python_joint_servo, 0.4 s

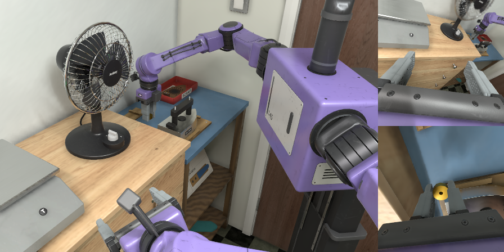R joints 92 82 73 102 -66 -90 -92, 452 -446 81, 0 0 -100, -66 -75 0, 27. L joints 136 88 46 103 -6 -67 138, 511 301 321, 35 -87 -36, -87 -44 22, 94. Torso joints 814. Base. Camera 495 757 775, -14 -84 -52, -99 13 5
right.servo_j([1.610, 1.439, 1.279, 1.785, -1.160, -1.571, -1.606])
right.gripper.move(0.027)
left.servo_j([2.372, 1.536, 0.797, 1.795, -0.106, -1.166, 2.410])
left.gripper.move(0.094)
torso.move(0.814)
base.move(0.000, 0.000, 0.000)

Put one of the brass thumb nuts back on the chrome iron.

right.servo_j([1.737, 1.641, 1.348, 2.034, -1.025, -1.841, -2.198])
right.gripper.move(0.000)
left.servo_j([2.372, 1.536, 0.798, 1.795, -0.107, -1.165, 2.410])
